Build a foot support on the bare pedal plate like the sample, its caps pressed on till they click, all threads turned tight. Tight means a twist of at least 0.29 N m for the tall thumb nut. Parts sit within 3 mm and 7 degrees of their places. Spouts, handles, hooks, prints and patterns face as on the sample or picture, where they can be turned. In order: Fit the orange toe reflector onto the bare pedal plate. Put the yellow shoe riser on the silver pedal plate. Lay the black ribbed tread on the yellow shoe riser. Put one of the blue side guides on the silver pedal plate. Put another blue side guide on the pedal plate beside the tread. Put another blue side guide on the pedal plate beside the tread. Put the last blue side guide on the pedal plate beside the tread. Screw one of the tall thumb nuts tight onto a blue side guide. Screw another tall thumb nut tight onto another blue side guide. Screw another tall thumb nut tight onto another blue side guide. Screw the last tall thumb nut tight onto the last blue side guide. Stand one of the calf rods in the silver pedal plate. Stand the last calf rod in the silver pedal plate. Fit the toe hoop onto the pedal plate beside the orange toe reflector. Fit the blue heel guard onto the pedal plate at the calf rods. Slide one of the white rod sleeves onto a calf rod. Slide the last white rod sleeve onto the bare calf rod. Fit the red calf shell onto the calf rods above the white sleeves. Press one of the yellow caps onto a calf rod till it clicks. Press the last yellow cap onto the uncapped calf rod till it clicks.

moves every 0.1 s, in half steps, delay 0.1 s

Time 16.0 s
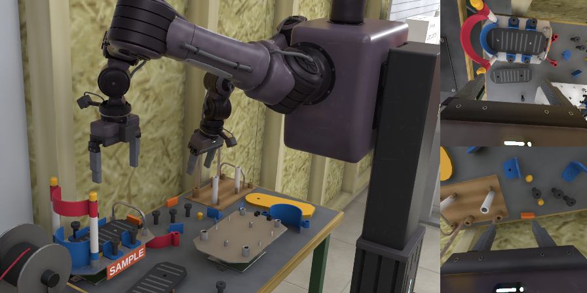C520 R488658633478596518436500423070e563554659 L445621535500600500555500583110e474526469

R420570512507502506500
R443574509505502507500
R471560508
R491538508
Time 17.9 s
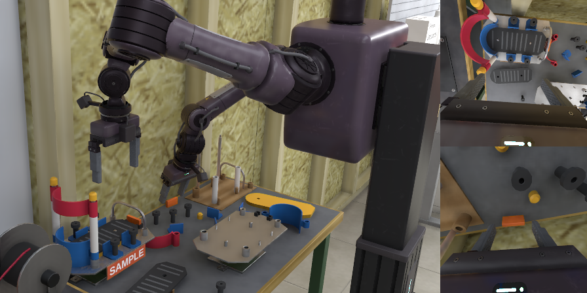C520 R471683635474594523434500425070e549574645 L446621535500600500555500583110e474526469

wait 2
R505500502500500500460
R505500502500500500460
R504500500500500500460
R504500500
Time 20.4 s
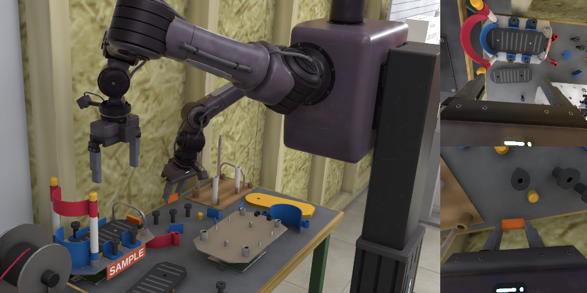C520 R471679634474594522434500425043e550574645 L445621535500600500555500583110e474526469

R544426475500470500500e516452526
R568444456502452499500
R590464442502434499500
R603480432500424500500e550474531
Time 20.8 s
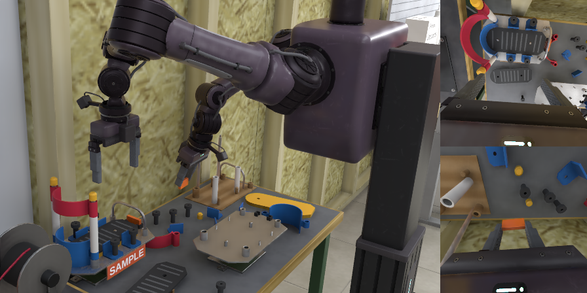C520 R482664627469594515458501409043e558563655 L446621535500600500555500583110e474527469

R608490427500420500500e547474528
R610490427499420498500e541480519
R612490426499420498500e537484515
R612490426499420498500
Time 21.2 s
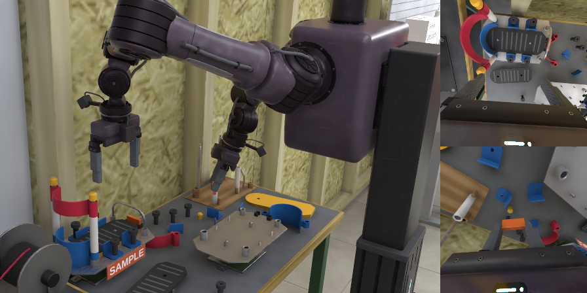C520 R505660611466594495517501401043e574557663 L446621535500600500555500583110e474526469

R613490428500420500500e537506510
R610492431500422500500e527510508
R598504440500432500500e513522501
R579516455500446500500e499526498
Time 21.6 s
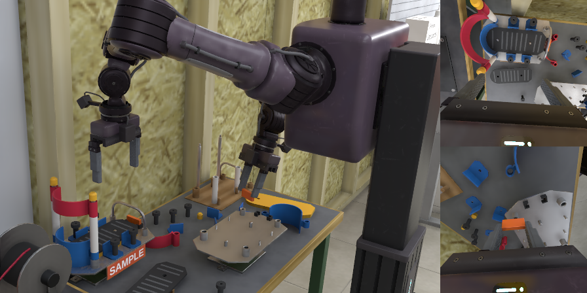C520 R529658595475594477569501427043e587556667 L446621535500600500555500583110e474526469

R549524472499466498500
R525528487499482498500
R512520497
hold
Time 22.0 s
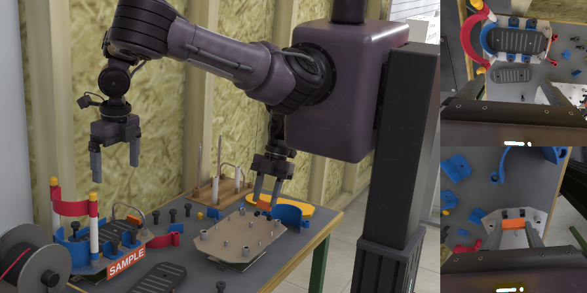C520 R538663590482594472583500445043e589561667 L445621535500600500555500583110e474527469

hold
hold
hold
hold
R502504504
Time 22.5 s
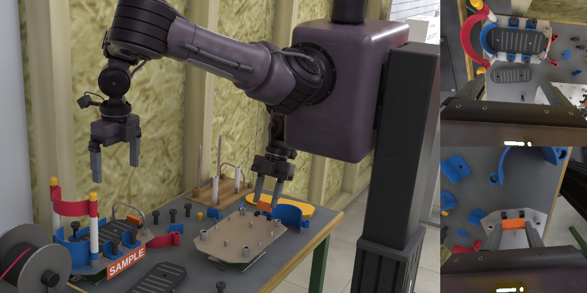C520 R538663590482594472583500445043e589561667 L446621535500600500555500583110e474527469

hold
hold
hold
R504512500499500503500
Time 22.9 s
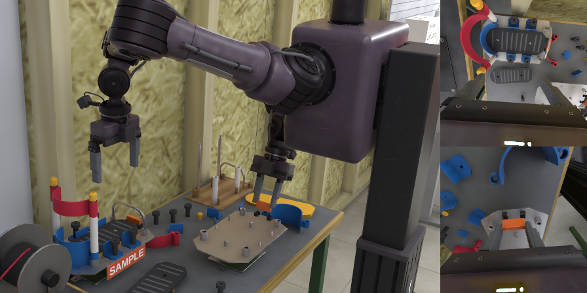C520 R538663590482594472583500445043e589561667 L446621535500600500555500583110e474527469

R506520499e488522497
R506516499499500503500e489524494
R504510500e482516494
Re479510496
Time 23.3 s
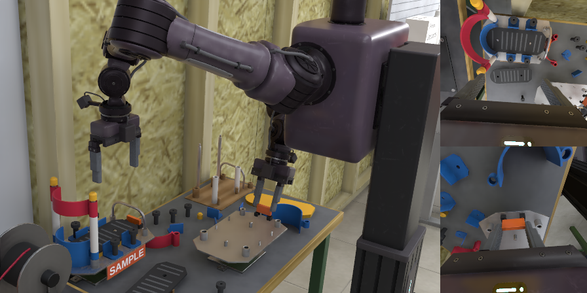C520 R538666590480594471583501444043e591565666 L446621535500600500555500583110e474526469

R503506503
R503510503
R503514503
hold
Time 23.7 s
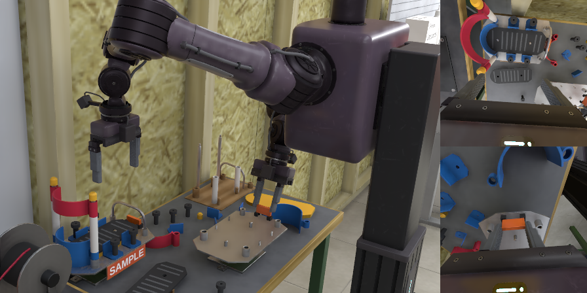C520 R538666590480594471583500445043e592565666 L446621535500600500555500583110e474527469

hold
R505506502
R505498502
R505496502
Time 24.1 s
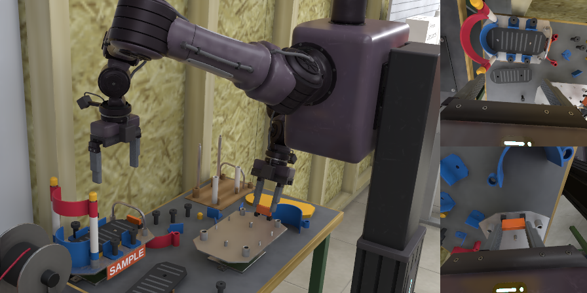C520 R538666590480594471583500444043e592565666 L446621535500600500555500583110e474527470

hold
hold
hold
R503504501
R503506501499498498500
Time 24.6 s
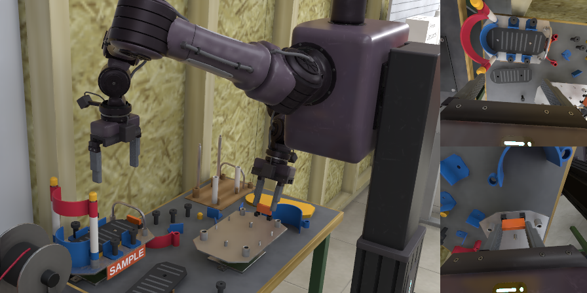C520 R538665590480594471583501444043e592565666 L446621535500600500555500583110e474527469

R503508501
hold
R505510502
R505512502
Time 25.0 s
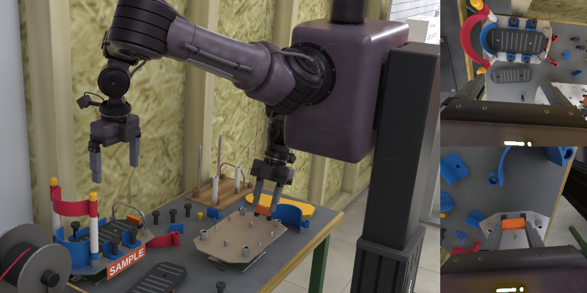C520 R538666590481594471584500445043e591565666 L445621535500600500555500583110e474527469

R505514502
hold
hold
R505504502
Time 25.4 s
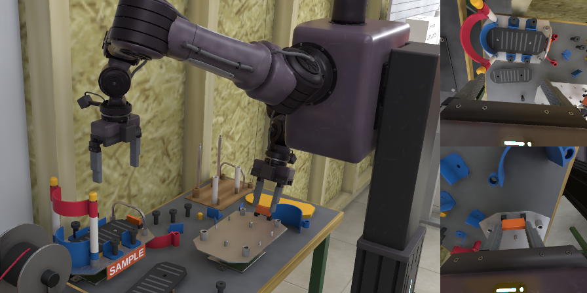C520 R538666590480594471584501445043e592565666 L446621535500600500555500583110e474527470

R505496502
R505494502
hold
hold
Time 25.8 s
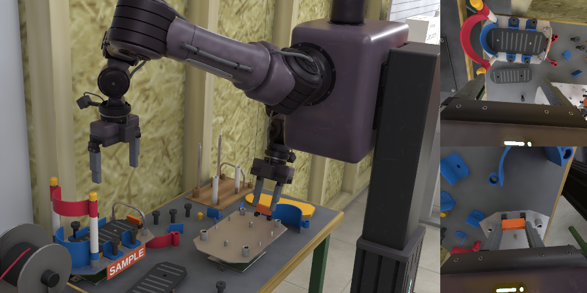C520 R538665590481594471584500445043e592565666 L445621535500600500555500583110e474527469

hold
R505502502490500507500
R505502502481502512500
R506502504478502516500
